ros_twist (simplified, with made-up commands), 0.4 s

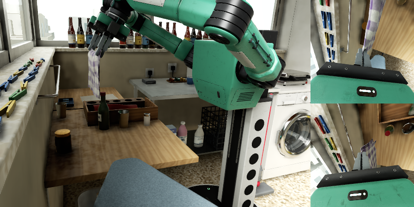R 664 -140 379, 46 -3 -89, -89 5 -46, 3. L 672 78 377, 46 -3 -89, -89 5 -46, 3. Camera 827 925 450, -38 -88 -28, -92 39 3

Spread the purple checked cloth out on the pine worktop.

right_twist: {linear: {x: 0.025, y: 0.125, z: -0.101}, angular: {x: 0.01, y: 0.15, z: 0.01}}
right_gripper: {position: 0.005}
left_twist: {linear: {x: 0.025, y: 0.122, z: -0.101}, angular: {x: 0.01, y: 0.14, z: 0.01}}
left_gripper: {position: 0.005}
